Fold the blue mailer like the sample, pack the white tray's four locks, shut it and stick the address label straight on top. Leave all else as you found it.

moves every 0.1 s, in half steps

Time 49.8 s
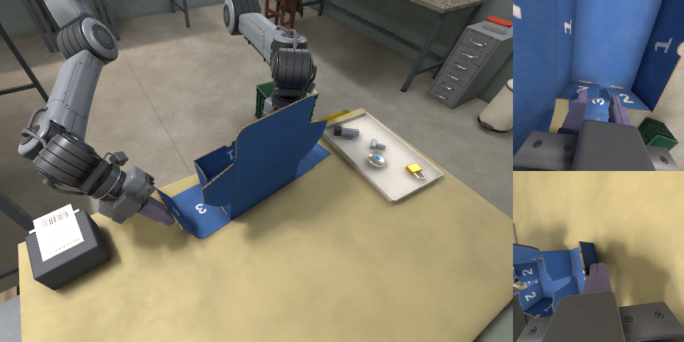C550 R460627323562578497431553450000e405575407 L519621373500600500438500578037e492573458

L497494510
L491500511
L493504510
L495508508502500502492
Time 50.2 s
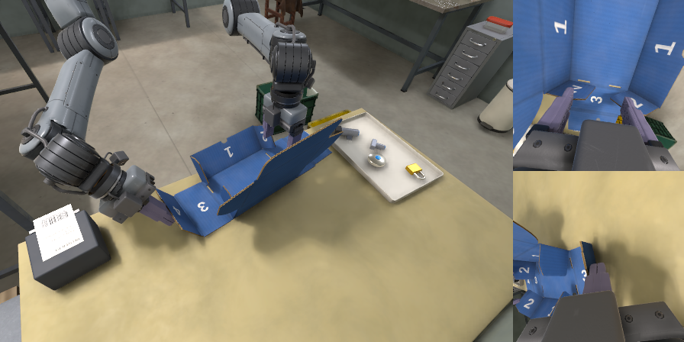C550 R460627323562578497431553450000e405575407 L518619375500600500437500578076e491575460

L498512506
L500518506502500500484
L500524506
L499528508504500502482
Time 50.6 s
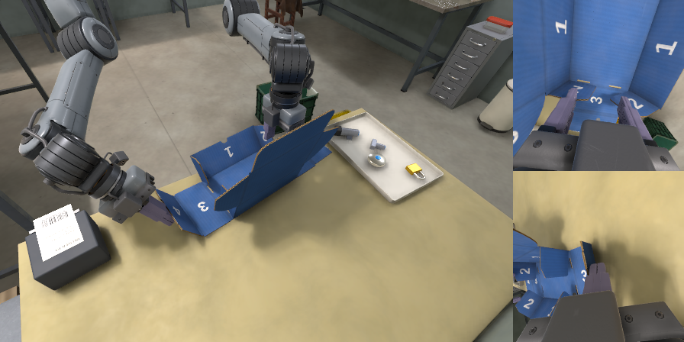C550 R460627323562578497431553450000e405575407 L518620375501600499438501578066e491575461

L500528506
L500530506
L500534506
L500536506504500504500
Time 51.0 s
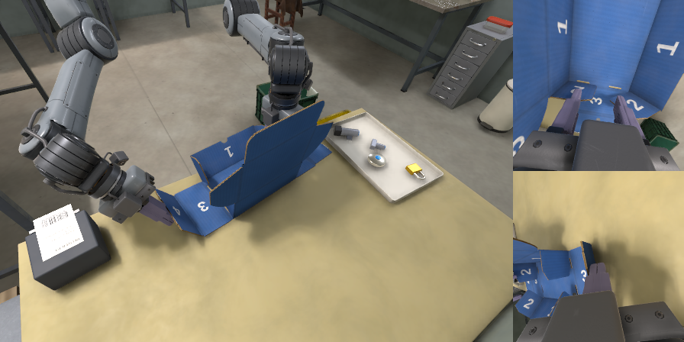C550 R460627323562578497431553450000e405575407 L518621376502600499438502578053e491575461

hold
R500500502 L500500502500500500500
L498500502
hold
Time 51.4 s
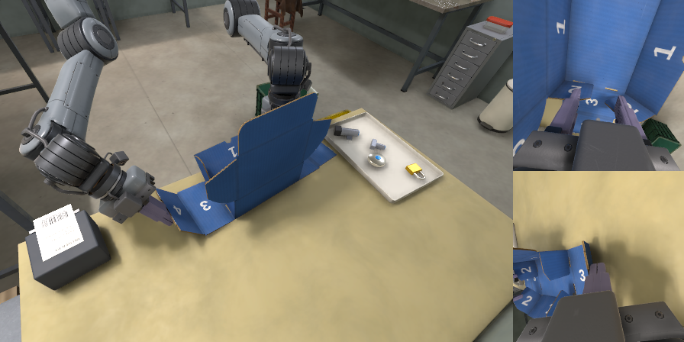C550 R460627324562578497431553450000e405575407 L519622376503600498437504578056e491576462

R500500500
hold
R498500500
R482478505496498502500 L498504500504498504500
